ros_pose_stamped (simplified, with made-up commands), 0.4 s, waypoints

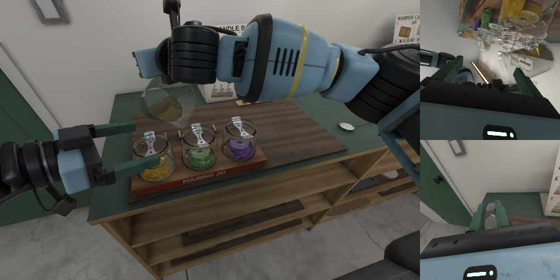R 671 -10 261, 90 33 -27, 34 -94 0, 22. L 486 39 172, 35 -90 -25, 93 36 0, 108. Base. Head -16 42. Camera 211 -23 405, 71 -20 -68, -28 -96 0
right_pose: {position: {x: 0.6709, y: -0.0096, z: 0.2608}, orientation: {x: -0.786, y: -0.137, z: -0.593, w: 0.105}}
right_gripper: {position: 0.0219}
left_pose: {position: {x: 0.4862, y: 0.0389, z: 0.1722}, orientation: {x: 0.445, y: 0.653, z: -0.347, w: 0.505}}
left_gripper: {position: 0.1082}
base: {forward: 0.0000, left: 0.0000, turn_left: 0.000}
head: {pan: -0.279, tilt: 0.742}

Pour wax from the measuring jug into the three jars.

right_pose: {position: {x: 0.6702, y: -0.0173, z: 0.2594}, orientation: {x: -0.786, y: -0.137, z: -0.593, w: 0.106}}
right_gripper: {position: 0.0003}
left_pose: {position: {x: 0.4874, y: 0.0377, z: 0.1732}, orientation: {x: 0.442, y: 0.654, z: -0.345, w: 0.508}}
base: {forward: 0.0000, left: 0.0001, turn_left: 0.000}
head: {pan: -0.276, tilt: 0.740}
